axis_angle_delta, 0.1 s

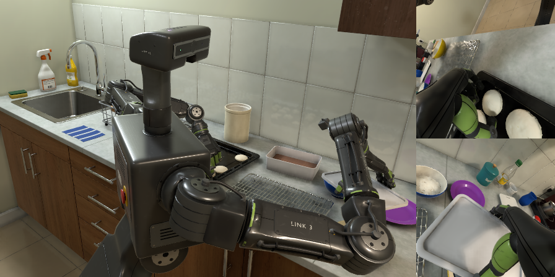R 557 -123 1073, 1 -1 -100, 100 -5 1, 96, tips 16 -26 115, 22 120 115, 4 120 117, -12 120 114, -28 112 97. L 307 368 921, 20 -1 -98, 2 100 0, 38, tips 15 -11 114, 16 -84 115, 6 -44 75, -10 -41 66, -21 -40 59. Base. Camera -159 -734 1575, 35 85 -40, 93 -37 3

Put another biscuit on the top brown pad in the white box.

right position: 0.0 0.0 0.0; thumb: -0.3 0.3 0.1; index: 0.1 -0.9 0.4; middle: 0.0 -0.6 0.2; ring: 0.0 -0.5 0.2; little: 0.0 0.0 0.0
left position: -0.1 0.0 -1.6; rotation: 0.54 -0.29 -0.79 0.7; gripper: 3.9; thumb: 0.0 0.1 0.0; index: 0.0 0.0 0.0; middle: 0.0 0.0 0.0; ring: 0.0 0.0 0.0; little: -0.1 0.0 -0.1
